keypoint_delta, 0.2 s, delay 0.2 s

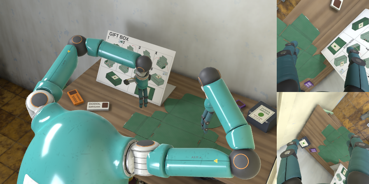R 315 942 936, 34 94 8, -91 35 -24, 126, tips 0 -75 146, 12 74 147, -12 74 147. L 3 1094 1283, -8 94 33, -24 -34 91, 126, tips 0 75 145, 12 -74 147, -12 -74 147. Base. Camera 2032, 0 65 76, 100 0 0

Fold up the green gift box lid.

R528567546478509494520491505t500516499i500484499m500484499 L525578542507509477495493521t500484500i500517501m500517501 B500500500
